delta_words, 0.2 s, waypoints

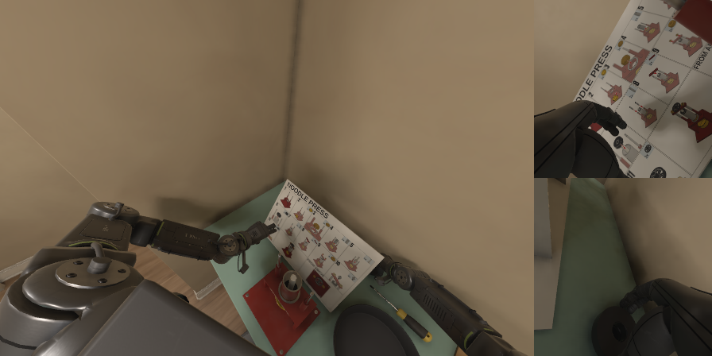R 438 784 269, 0 100 1, 2 -1 100, 69, tips 12 -2 104, 20 80 105, 5 80 105, -8 34 55, -18 33 50. L -5 655 345, 22 87 45, -81 42 -41, 69, tips 13 2 105, 20 -80 106, 5 -80 105, -8 -34 55, -18 -33 50. Base. Camera 801, 0 70 71, 100 0 0

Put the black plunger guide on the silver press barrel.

R tipaway 0 close 10t500505500i500495500m500495500r500500500l500500500 L right 0 tipaway 0 open 1t500500500i500500500m500499500r500500500l500500499 B500500500
